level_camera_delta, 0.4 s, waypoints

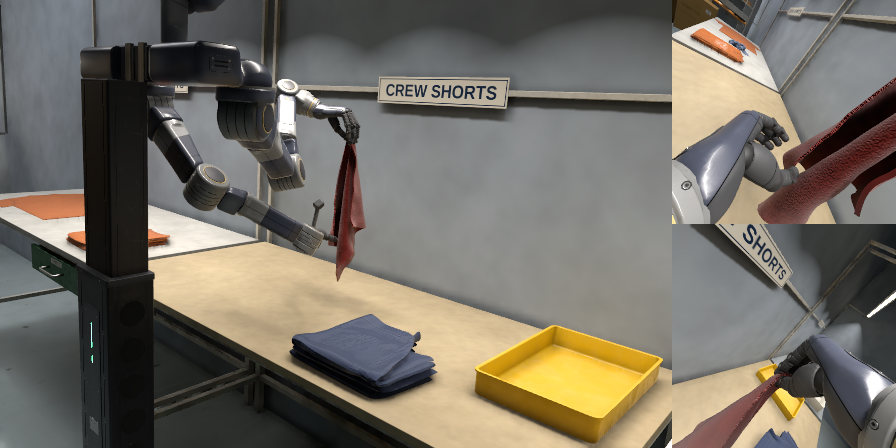R 52 94 1708, 50 86 -8, 85 -50 -13, 0, tips 14 41 125, 22 54 127, 3 52 126, -13 47 122, -28 48 109. L -6 394 1709, 63 28 72, 75 0 -66, 42, tips 15 -18 124, 21 -75 125, 4 -75 125, -12 -76 122, -28 -77 109. Base. Camera 612, 1 20 98, 100 -6 0

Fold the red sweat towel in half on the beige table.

R500500500t507539479i497476489m501488494l500500500 L511502515498504502501t500500500i500500500m500500500r500500500l500500500 B500500500
